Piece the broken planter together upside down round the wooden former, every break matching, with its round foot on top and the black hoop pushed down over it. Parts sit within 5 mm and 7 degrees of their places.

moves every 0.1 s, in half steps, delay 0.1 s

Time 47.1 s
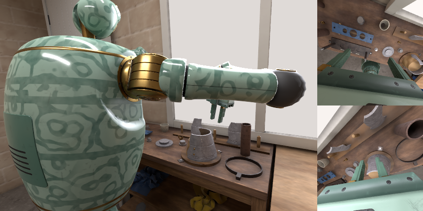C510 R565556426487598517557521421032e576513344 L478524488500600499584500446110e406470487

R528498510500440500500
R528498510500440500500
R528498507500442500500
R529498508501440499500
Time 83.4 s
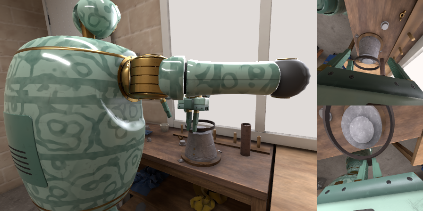C510 R531556397489598486580500440013e576507343 L524546432529591469573500568110e444471471

R497538500
R499546499501500499500
R499548499
R499540499
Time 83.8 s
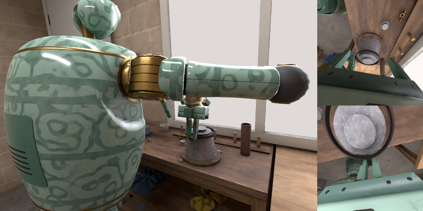C510 R531564397489598486579500439013e576510343 L524546432529591469573500568110e444471471

R500530500
R500520500
R499514499
R500512500501500499500
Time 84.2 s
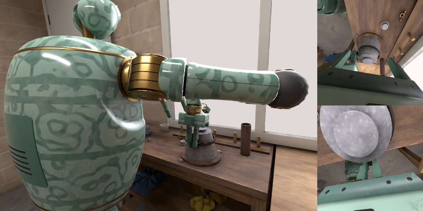C510 R531571397489599487579500439013e576513342 L524546432529591469573500568110e444471471

R500512500
R499510499
R499510499
hold
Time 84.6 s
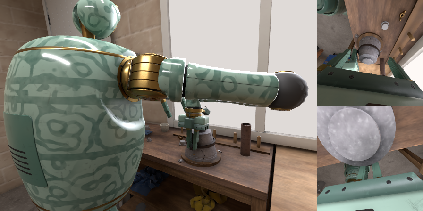C510 R531574397490599488579501439013e575514342 L524546432529591469573500568110e444471471

hold
hold
R501502499497500500513 L503500497
R500500500 L505502493
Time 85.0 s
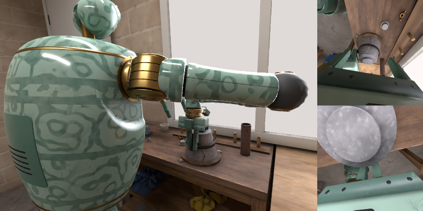C510 R531575397490599487579500439013e575515342 L524546432529591469573500568110e444471471

R500490500 L507504490
R500480500 L510506491
R500478497501502501500 L513508485
R500482492503504503500 L519512480
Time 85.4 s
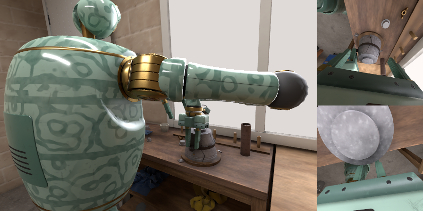C510 R531573397490599487579500439026e575514342 L526547430528591469573501568110e446472469

R511486479508510506500 L524516475
R522488471517518509500 L527518473
R534496469522526512500 L528520469
R542506472526528514500 L528520469500500497500
